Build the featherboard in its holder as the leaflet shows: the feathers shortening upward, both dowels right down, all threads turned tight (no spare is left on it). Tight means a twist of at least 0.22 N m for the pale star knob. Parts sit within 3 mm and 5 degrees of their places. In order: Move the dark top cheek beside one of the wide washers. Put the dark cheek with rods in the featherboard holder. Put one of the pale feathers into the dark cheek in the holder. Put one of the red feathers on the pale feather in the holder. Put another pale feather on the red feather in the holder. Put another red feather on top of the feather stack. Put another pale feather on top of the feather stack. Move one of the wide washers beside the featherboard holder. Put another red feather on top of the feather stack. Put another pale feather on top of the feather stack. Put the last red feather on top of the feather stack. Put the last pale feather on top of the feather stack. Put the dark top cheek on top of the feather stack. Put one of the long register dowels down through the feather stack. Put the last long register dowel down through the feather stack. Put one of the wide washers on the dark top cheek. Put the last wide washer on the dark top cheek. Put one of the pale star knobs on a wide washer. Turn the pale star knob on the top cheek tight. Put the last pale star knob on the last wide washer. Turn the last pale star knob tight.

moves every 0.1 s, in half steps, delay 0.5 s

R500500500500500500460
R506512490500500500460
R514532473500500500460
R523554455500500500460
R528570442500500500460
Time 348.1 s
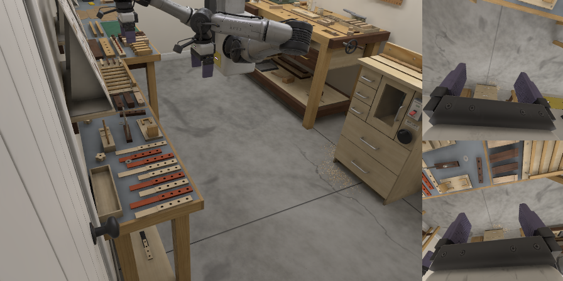C536 R414614589500600500461500592094e419583669 L494623525500600500460500592094e575587516

R533580431500500500460
R536588426
R540590423
R540592423
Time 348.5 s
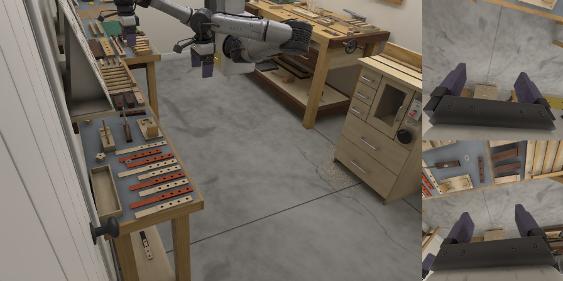C536 R416618585500600500461500592076e419584667 L494623525500600500460500592094e575587516

R535584430
R530574439
R524560449
R519546460
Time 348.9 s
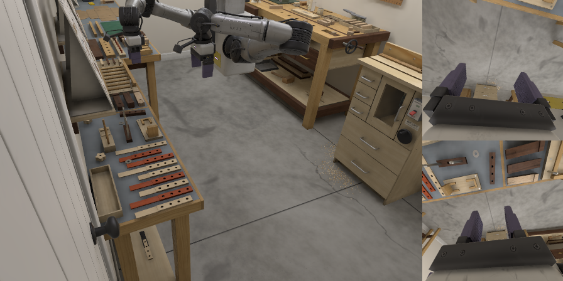C536 R423635571500600500461500592040e422593654 L494623525500600500460500592094e575587516

R512528477
hold
hold
hold
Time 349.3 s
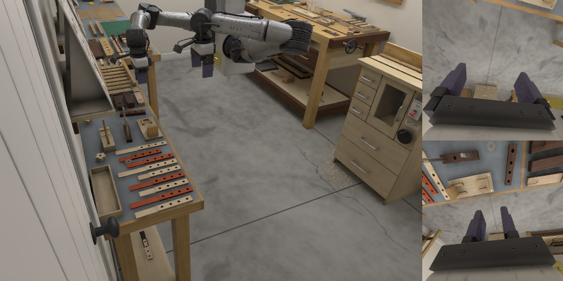C536 R430651558500600500461500592032e428603640 L494623525500600500460500592094e575587516

hold
hold
R499500502
R498500503 B500501501
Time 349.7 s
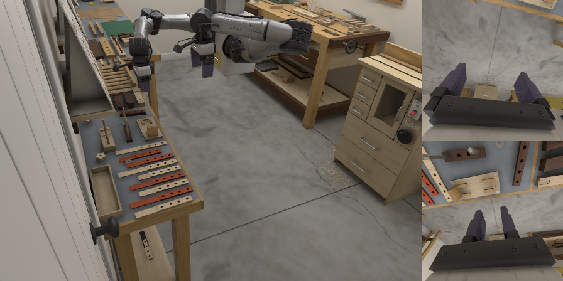C536 R432656553500600500461500592032e432608635 L494623525500600500460500592094e575587516

R497500505 B500502501
R497500505 B500503501
R494500506 B500503501
R495500509500502500500 B500503502
R494500510 B500504502
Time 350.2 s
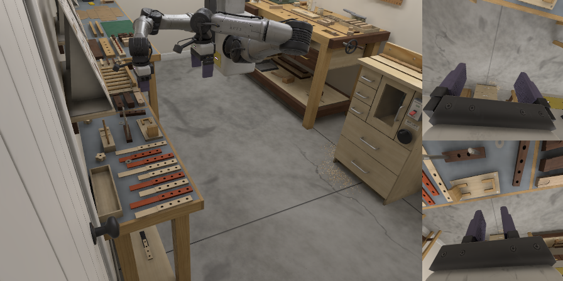C536 R432656554500600500461500592032e431608635 L494623525500600500460500592094e575587516

R494500513e491492511 B500505502
R492500514e490490513 B500505503
R491500515 B500505503
R490500515500502500500 B500506503
